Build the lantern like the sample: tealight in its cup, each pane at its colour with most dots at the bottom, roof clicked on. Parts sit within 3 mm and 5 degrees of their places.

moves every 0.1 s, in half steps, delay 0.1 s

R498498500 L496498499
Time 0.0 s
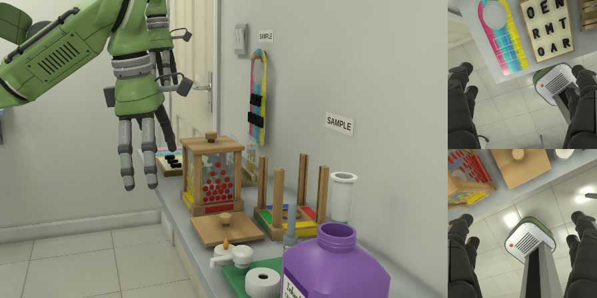C514 R471548416514598512493513401126t518426647i518574647m482574647r482426647e393521413 L458528541510599498498498400126t518574647i518426647m482426647r482574647e389499512

Rt500506500i500494500m500494500r500506500
R500498498500502500500t500512500i500489500m500489500r500511500
R507500493500510502500t500511500i500489500m500489500r500511500e510496500
R516502487501520504500t500509499i500489499m500489499r500511499e520490499
R529502479501532506500t500506500i500489500m500489500r500511500e532484499 Le500500500
R540504473499542508500t500505500i500489500m500489500r500511500e546484496
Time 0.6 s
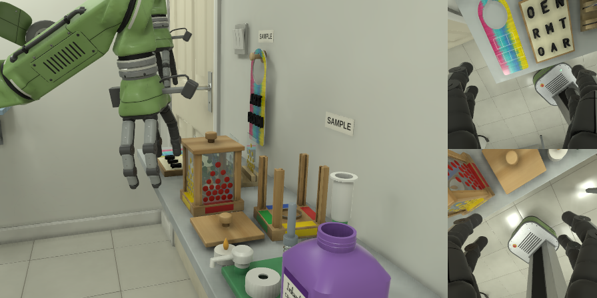C514 R474549414513599511483513402103t518440647i518559647m482559647r482441647e395520412 L458527541510599498498499400126t518574647i518426647m482426647r482574647e389499512

R549506467500550510500t500506500i500488500m500488500r500512500e556480495 Le500502500
R553504465500554510500t500507500i500489500m500489500r500511500e562482494
R553504465500554510500t500508500i500489500m500489500r500511500e563490491
R553504465497554509500t500508500i500488500m500488500r500512500e565494491
R551506465495556509500t500508500i500488500m500488500r500512500e563490489 L496498501
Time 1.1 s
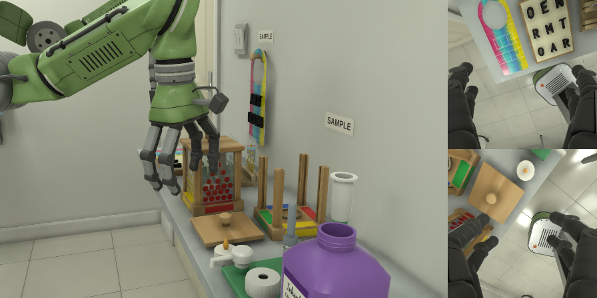C514 R487551405506600506440509420077t518450647i518543647m482543647r482457647e409515411 L458528541510599498498498400126t518574647i518426647m482426647r482574647e389499512

R551506465495556507500t500509500i500488500m500488500r500512500e561488490
R549508467495552507500t500509500i500489500m500489500r500511500
R544512470495546505500t500511500i500495500m500495500r500505500
R532522476496536503500t500512500i500495500m500495500r500505500
R520534484498524500500t500508500i500499500m500499500r500501500
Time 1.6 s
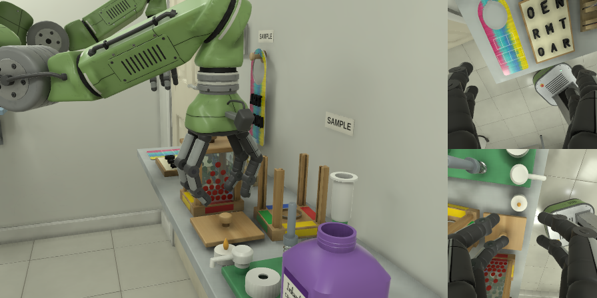C514 R500554396500600501410501456048t518464647i518528647m482528647r482471647e426513408 L458528541510599498498499400126t518574647i518426647m482426647r482574647e389499512

R509538492498514500500t500508498i500485496m500485496r500515496
R502534498t500502500i500499500m500499500r500501500
R498522500t500506499i500492498m500492498r500508498
R496512501t500501501i500506502m500506502r500494502
Ri500504501m500504501r500496501
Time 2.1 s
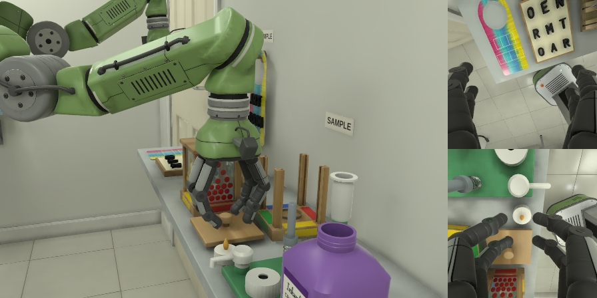C514 R503563395500600500407500464031t518474646i518521646m482521646r482479646e428516407 L458528541510599498498499400126t518574647i518426647m482426647r482574647e389499512

hold
R498498498
hold
Ri500501500m500501500
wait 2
R494496501
hold
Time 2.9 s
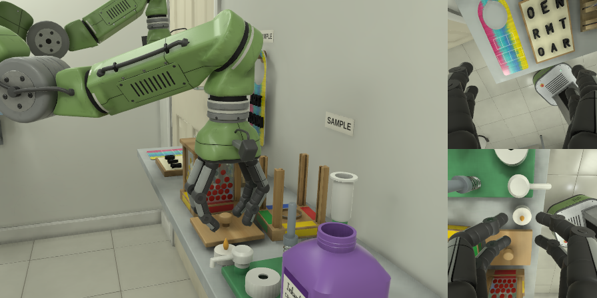C514 R503563395500600500407500464036t518474647i518526647m482526647r482475647e428517407 L458528541510599498498499400126t518574647i518426647m482426647r482574647e389499512

hold
hold
R498504500
R498516500
R498534500
R498550502
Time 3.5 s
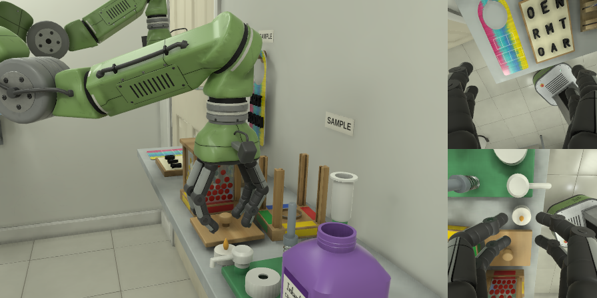C514 R502564395500600500407500464036t518474647i518526647m482526647r482475647e428517407 L458528541510599498498499400126t518574647i518426647m482426647r482574647e389499512

R498554502
R498548500t500503500i500497500m500497500r500503500
R496532501t500505500i500495500m500495500r500505500
R496516499t500505500i500495500m500495500r500505500
Rt500505500i500495500m500495500r500505500
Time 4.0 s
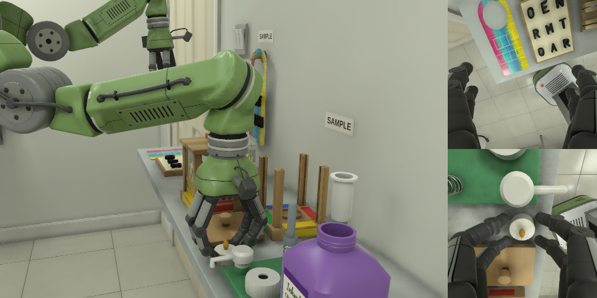C514 R503577395499600500407499464032t518476647i518524647m482524647r482477647e427521407 L458528541510599498498499400126t518574647i518426647m482426647r482574647e389499512

Rt500505500i500495500m500495500r500505500
R498498500t500505500i500495500m500495500r500505500
Rt500505500i500495500m500495500r500505500
Rt500505500i500495500m500495500r500505500
Rt500502499i500497499m500497499r500503499
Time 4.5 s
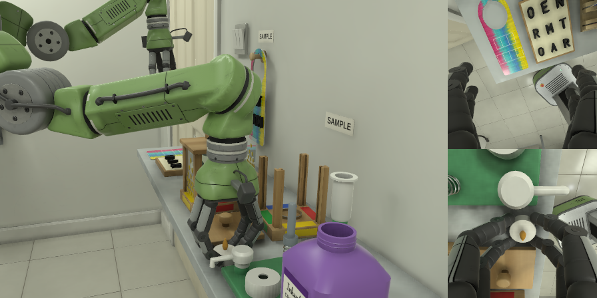C514 R502578395500600500407500464018t518483647i518518647m482518647r482483647e426521407 L458528541510599498498499400126t518574647i518426647m482426647r482574647e389499512

Rt500506497i500491496m500491496r500509496
Rt500510495i500485493m500484493r500515493
R498496500t500511495i500483493m500483493r500516493
R498490500i500485494
R498480500m500486494
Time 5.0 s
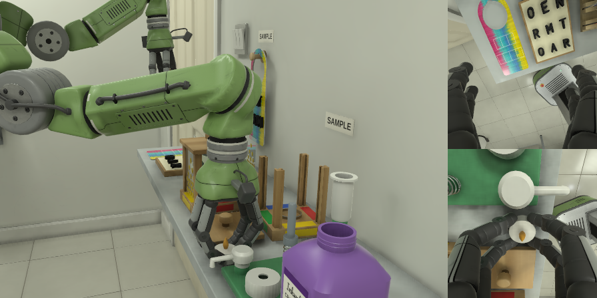C514 R503577395500600500407500464011t519487645i518514645m482514645r482486646e426521407 L458528541510599498498499400126t518574647i518426647m482426647r482574647e389499512

R496452501
R496422499
R498398500
R501388504
R513396516500502500500
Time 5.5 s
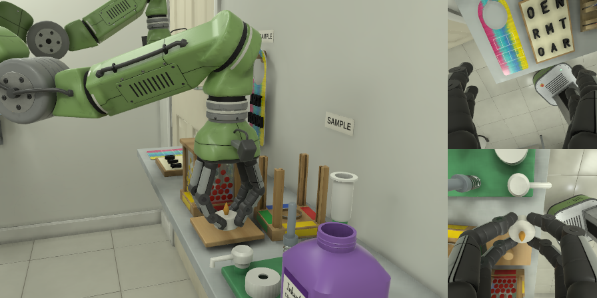C514 R503560395500600500407500464011t519487645i518514645m482514645r482486646e428517407 L458528541510599498498499400126t518574647i518426647m482426647r482574647e389499512

R528414532500504500500e538434508 Le502500500
R550444558500506502500e553442515
R570468579500510502500e569460525
R582484591500512500500e581474533
R583488593500510498500
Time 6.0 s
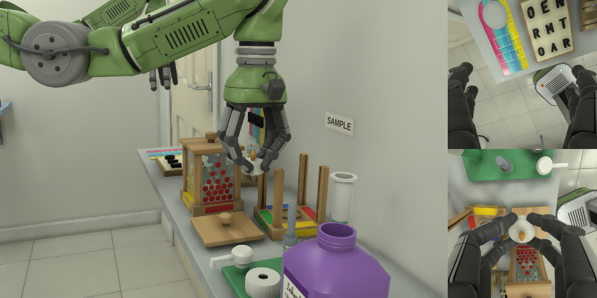C514 R515544409499600500405499469011t519487645i518514645m482513645r482486646e439504410 L458528541510599499498499400126t518574647i518426647m482426647r482574647e389500512

R576488587502510498500
R563488574502508498500
R539490548502506498500
R518494525
R503498508
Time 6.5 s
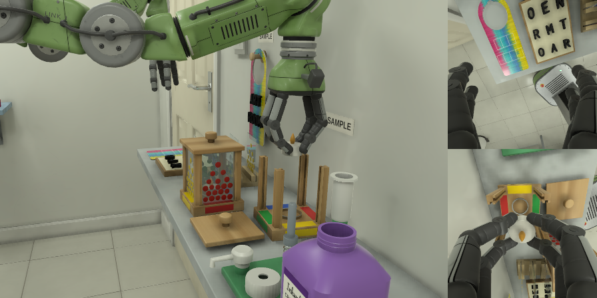C514 R532543427499600500403499476011t519487645i518514645m482513645r482486646e456497418 L458528541510599498498499400126t518574647i518426647m482426647r482574647e389500512

hold
hold
hold
R498504500
R496514501
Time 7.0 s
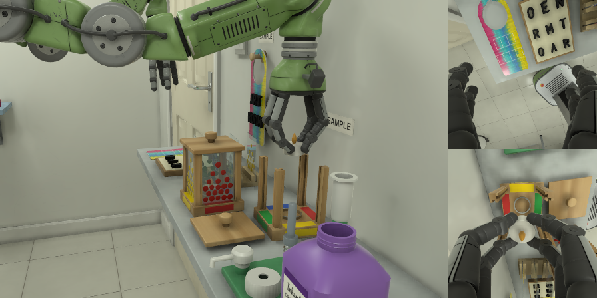C514 R532543427500600500403500476011t519487645i518514645m482513645r482486646e457497419 L458528541510599498498499400126t518574647i518426647m482426647r482574647e389500512

R496540499
R496566499m501488496
R496584499
R496588499
R496580501
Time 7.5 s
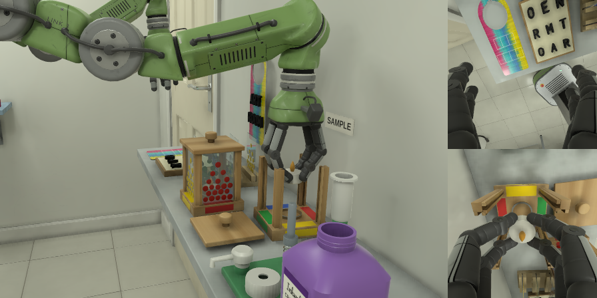C514 R532558427499600500403499476011t519487645i518514645m482513646r482486646e456502419 L458528541510599498498499400126t518574647i518426647m482426647r482574647e389500512

R498566500t499506498i500489496m500490496r500511496
R496546501t500502500i500496499m500497499r500504499
R496526499t500499500i500501500m500501500r500499500
R496510499t500499500i500501500r500499500
R496504499t500498500i500502500m500502500r500498500
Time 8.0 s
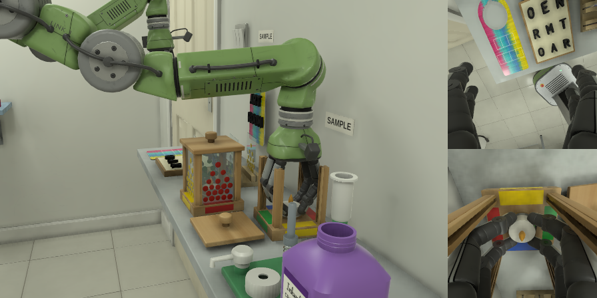C514 R532572427500600500403500476013t520486646i518515646m482515646r482484646e455506419 L458528541510599498498499400126t518574647i518426647m482426647r482574647e389500512

Rt500498500i500502500m500502500
Rt499493500i500506500m500507500r500494500
Rt499490500i500510500m500510500r500491500
Rt498490500i500510500m500511500r500489500
R498498500t499495501i500505501m500506501r500490501
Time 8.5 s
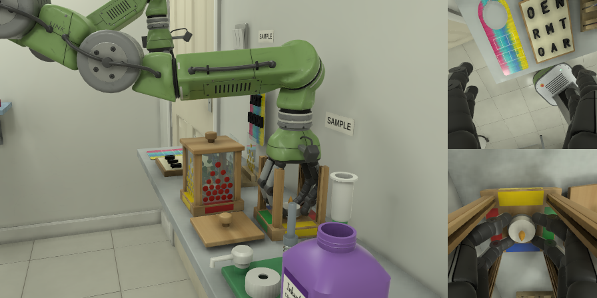C514 R532572427500600500403500476029t519477646i518522646m482522646r482478646e455507419 L458528541510599498498499400126t518574647i518426647m482426647r482574647e389500512

R498494500t500499501m500501501r500497501
R498490500r500501500
R496476501t500501500i500499500r500503500
R496452501
R496428501
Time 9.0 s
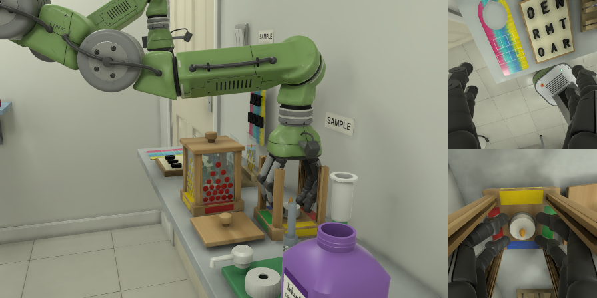C514 R532569427500600500403500476035t519475647i518525647m482525647r482474646e455506419 L458528541510599498498499400126t518574647i518426647m482426647r482574647e389500512

R496412501
R494406503
R491406508
R482422523t500505500i500495500m500494500r500505500
R466448550
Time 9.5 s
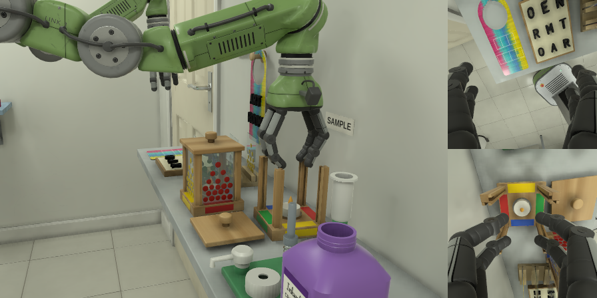C514 R531547428501600500403501476034t518475647i518525647m482525647r482475646e455501419 L458528541510599498498499400126t518574647i518426647m482426647r482574647e389500512

R450472575t500505500i500495500m500494500r500505500
R438488592t500505500i500495500m500495500r500505500
R432496601t500503499i500496499m500495498r500504499
R430500603t500501500i500498500m500498500r500501500
R432500603t500502500i500496499m500496499r500503499
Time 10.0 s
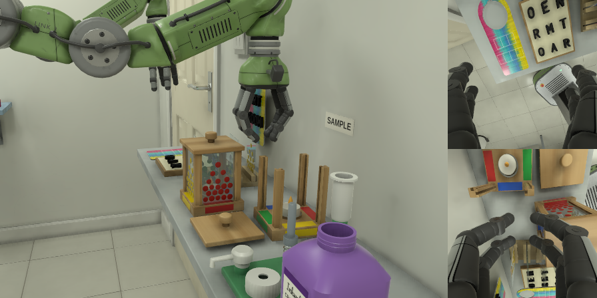C514 R518542450500600500403500476019t518483646i518518646m482517646r482482646e448501427 L458528541510599498498498400126t518574647i518426647m482426647r482574647e389500512

R432500601t500506498i500491497m500491497r500509497
R434500600t500501500i500499500m500499500r500501500e470500540
R434502600i500502501m500503501e472500539
R438506592r500496502e478504538
R450514573e483510531
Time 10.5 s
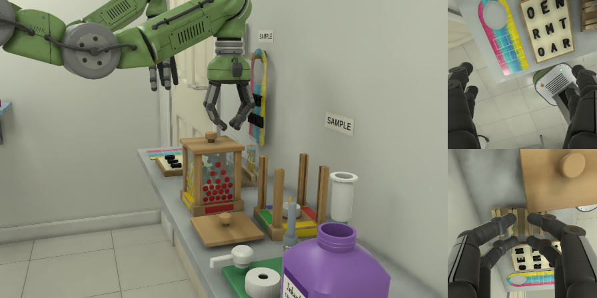C514 R501543477500600500403500476015t518484646i518515646m482514646r482485646e439503437 L458528541510599498498499400126t518574647i518426647m482426647r482574647e389499512

R466514550
R482512525
R491508508
hold
hold
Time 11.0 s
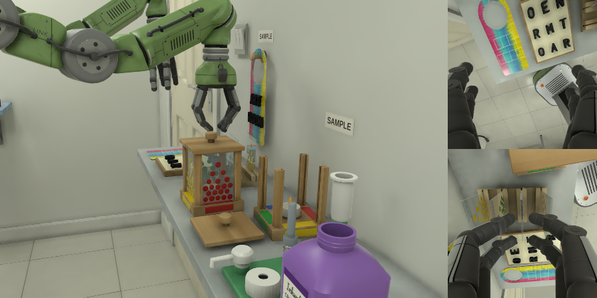C514 R495547486500600500403500476017t518484646i518516646m482516647r482483646e436505442 L458528541510599498498498400126t518574647i518426647m482426647r482574647e389500512

hold
hold
R498502500
R498508500
R498518498
R498528498
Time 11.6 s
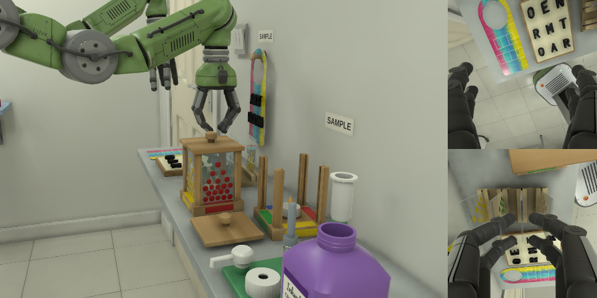C514 R495548486500600500403500476017t518484646i518517646m482516647r482483646e436506442 L458528541510599498498498400126t518574647i518426647m482426647r482574647e389500512

R498532498
R496528499t500502500i500498500m500497500r500502500
R496518499t500504500i500495500m500495500r500505500
R496510499m500495500
Rt500504500i500495500m500495500r500505500
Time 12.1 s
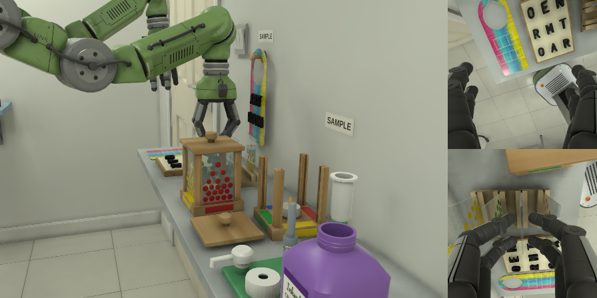C514 R495555486500600500403500476014t518485646i518515647m482514647r482485647e435510441 L458528541510599498498499400126t518574647i518426647m482426647r482574647e389500512

Rt500504500i500495500m500495500r500505500
R498496500t500504500i500495500m500495500r500505500
Rt500504500i500495500m500495500r500505500
Rt500504501i500495500m500495500r500505500
Rt500502499i500496498m500495498r500504498
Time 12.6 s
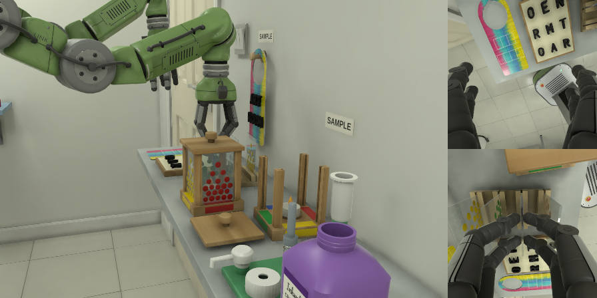C514 R495555486500600500403500476001t518491646i518508647m482508647r482491647e435510441 L458528541510599498498499400126t518574647i518426647m482426647r482574647e389500512

Rt500508496i500487493m500486493r500513493
Rt500514492i500478488m500478487r500522488
R498490498t500516491i500477487m500476486r500524486
R498470498
R496446501
R496418501
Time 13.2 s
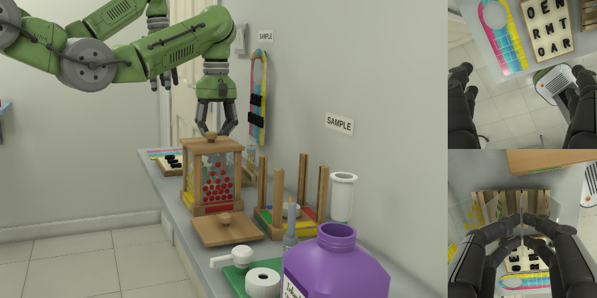C514 R496553486500600500403500476000t518493646i518506646m482506646r482493646e435509441 L458528541510599498498498400126t518574647i518426647m482426647r482574647e389500512

R498396498e512428508 Le500500502
R501386496500504500500e511406506 Le500500502
R506392487498512500500e510400500 Le500500502
R522418464498532500500e514418489 Le500500502
R541446440500554500500e521442478 Le500500502
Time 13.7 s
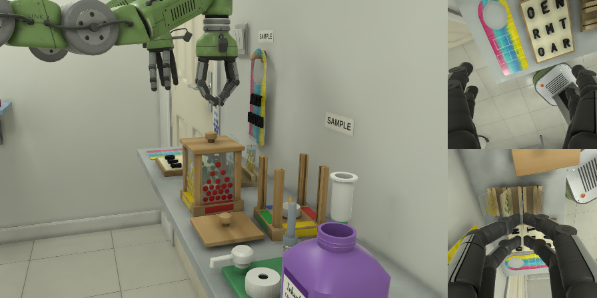C514 R496528485500600500402500480000t518493646i518506646m482506646r482493646e437491442 L458528541510599498498498400126t518574647i518426647m482426647r482574647e389500512

R557474419500574500500e528462471 Le500500502
R567488407500586500500e533470466 Le500500502
R570498401500592500500e539482465
R570496401500594498500
R568498401500594498500
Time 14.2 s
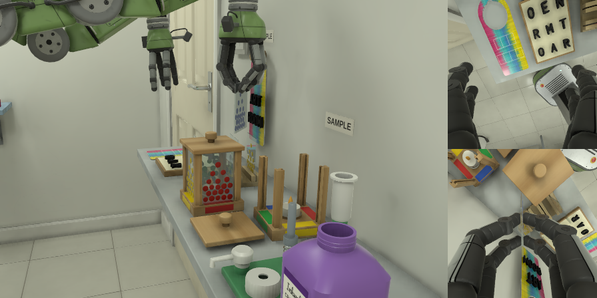C514 R511521464500600500410499544000t518493646i518506646m482506646r482493646e444480434 L458528541510599498498499400126t518574647i518426647m482426647r482574647e389500512

R567496403500592498500
R560496413498582498500
R548496427498568498500
R528498453500544498500
R512498476500522498500
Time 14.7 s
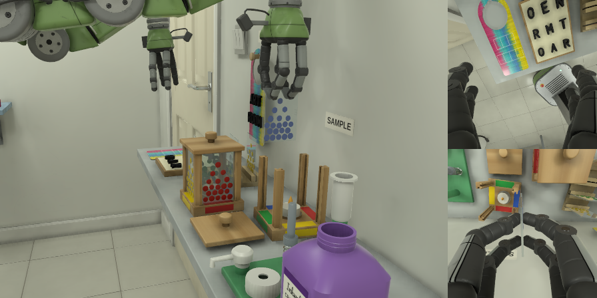C514 R529521441500600500466500594000t518493646i518506646m482506646r482493646e456481425 L458528541510599498498499400126t518574647i518426647m482426647r482574647e389500512

R501498494500508498500
hold
R496496501
hold
R496498499
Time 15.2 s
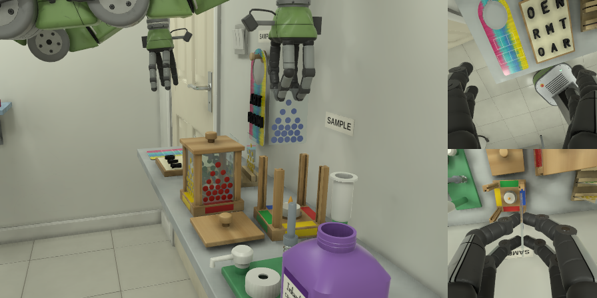C514 R531521438500600500476500597000t518493646i518506646m482506646r482493646e457481424 L458528541510599498498498400126t518574647i518426647m482426647r482574647e389500512

R496502499
R494504501
R492510501
R490516500502500502500
R492518499
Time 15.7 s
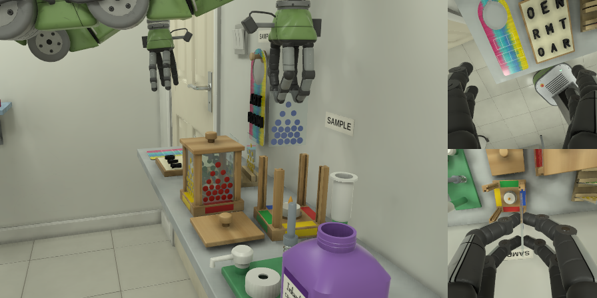C514 R530523438500600500476500597000t518493646i518506646m482506646r482493646e457482424 L458528541510599498498499400126t518574647i518426647m482426647r482574647e389500512

R494516499
R496514499
R496514499
R496508501
hold
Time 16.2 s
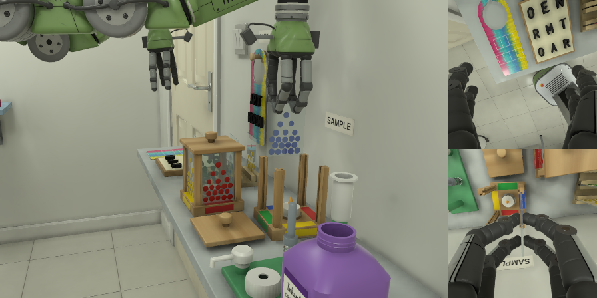C514 R530527437500600501476499597000t518493646i518506646m482506646r482493646e456486423 L458528541510599498498499400126t518574647i518426647m482426647r482574647e389500512

hold
R496498499
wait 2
R496504501
R496512501
R496530501
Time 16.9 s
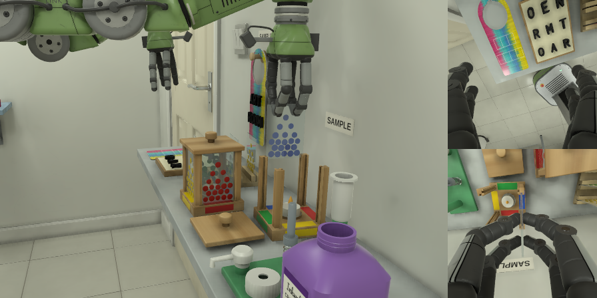C514 R530529438500600501476499597000t518493646i518506646m482506646r482493646e456487423 L458528541510599498498499400126t518574647i518426647m482426647r482574647e389500512

R496548499
R496564499
R498566498
R498564500
R496558501
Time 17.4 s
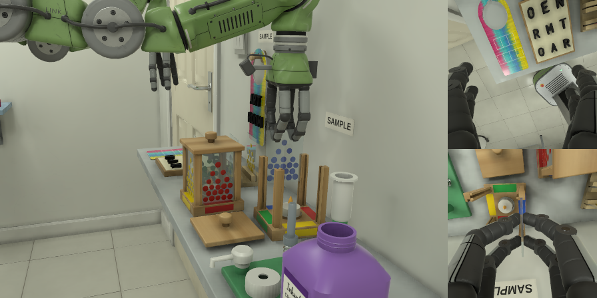C514 R530544437499600501476499597000t518493646i518506646m482506646r482493646e455496423 L458528541510599498498499400126t518574647i518426647m482426647r482574647e389500512

R496544501
R496528501t500511494i500483491m500482490r500518491
R496512499t500504498i500494497m500494497r500506497
R496504499t500499500i500501500m500501500r500499500
Rt500499500m500501500r500499500
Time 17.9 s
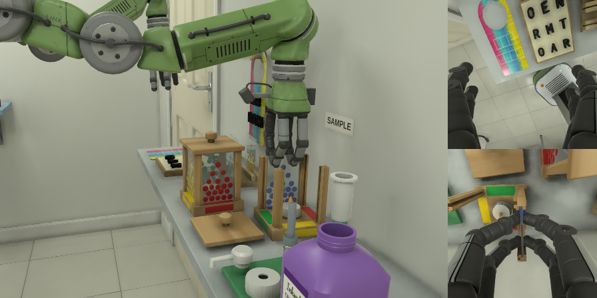C514 R530553438499600501476499597000t518492646i518507646m482507646r482492646e454500423 L458528541510599498498499400126t518574647i518426647m482426647r482574647e389500512

Rt500498500i500502500m500501500r500498500
Rt500498500i500502500m500502500r500498500
Rt500494500i500507500m500507500r500494500
Rt500493500i500508500m500509500r500493500
Rm500507500
R496494501
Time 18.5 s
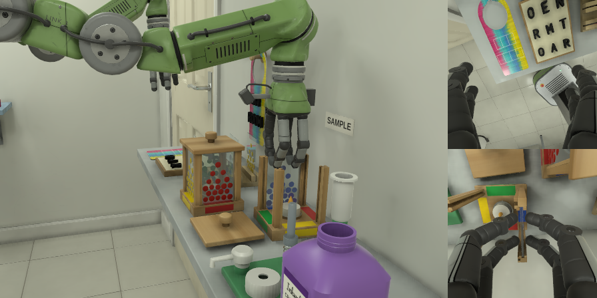C514 R530553438500600501476499597011t518486646i518513646m482513647r482487646e454500423 L458528541510599498498499400126t518574647i518426647m482426647r482574647e389500512

R496486501
R496470501
R494458503500496500500t500500501
R482454513500486500500
R466458528500470500500
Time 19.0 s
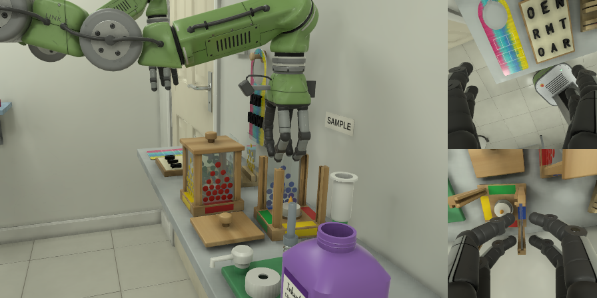C514 R529548438500600501475499597018t518483646i518517646m482517647r482483646e454498423 L458528541510599498498499400126t518574647i518426647m482426647r482574647e389500512

R444472552500448500500
R425486574500428500500
R411496584498416500500
R408500589498412500500
R408502589500412500500
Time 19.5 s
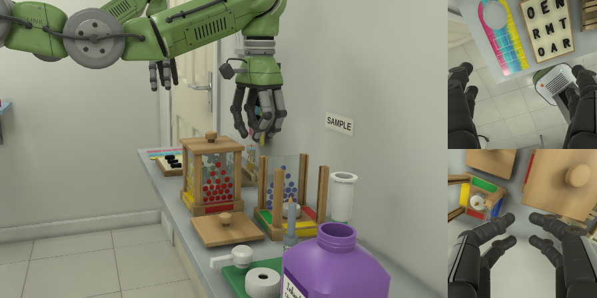C514 R515542452500600500431500573018t518483647i518517646m482517647r482483646e443498428 L458528541510599498498498400126t518574647i518426647m482426647r482574647e389500512

R410502588500410500500
R410502588500410502500e451494523
R413504584500416502500e457492522
R425512572500430502500e467498518
R444516552500446500500
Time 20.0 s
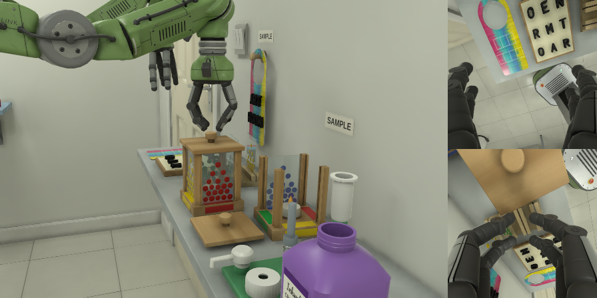C514 R492543476500600500400500502018t518483647i518517646m482517647r482483646e429498434 L458528541510599498498498400126t518574647i518426647m482426647r482574647e389499512

R467514530500470500500
R486510511502488500500
hold
hold
hold
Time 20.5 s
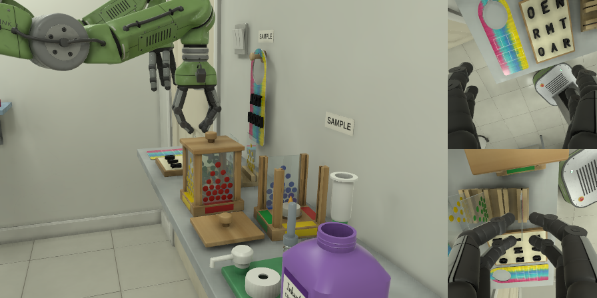C514 R484546483501600500403501475018t518483647i518517646m482517647r482483646e425500435 L458528541510599498498498400126t518574647i518426647m482426647r482574647e389499512

hold
R498502500
R498508500
R498520500
R498528500
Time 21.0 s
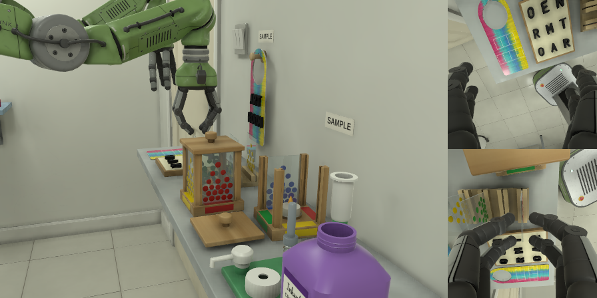C514 R485547483500600500403500476018t518483647i518517646m482517647r482483646e425500435 L458528541510599498498498400126t518574647i518426647m482426647r482574647e389499512

R498532500
R498528500500500500500t500504500i500498500m500497500r500502500
R498520498t500506500i500496500m500495500r500505500
R496510499t500506500m500495500
Rt500506500i500496500m500495500r500505500
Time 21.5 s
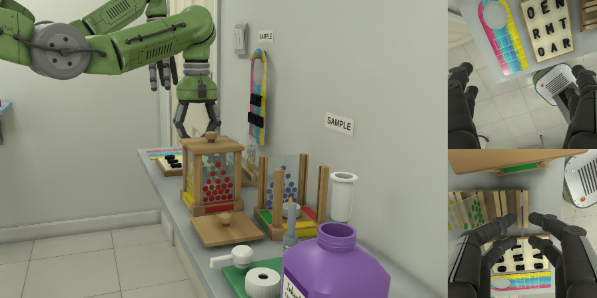C514 R485555483500600500403500476013t518486647i518515646m482515647r482485646e425504435 L458528541510599498498499400126t518574647i518426647m482426647r482574647e389499512

Rt500506500i500496500m500495500r500505500
Rt500506500i500496500m500495500r500505500
Ri500496500m500495500r500505500
Rt500501499i500496500m500499499r500505500
Rt500503499i500499500m500497499r500501500
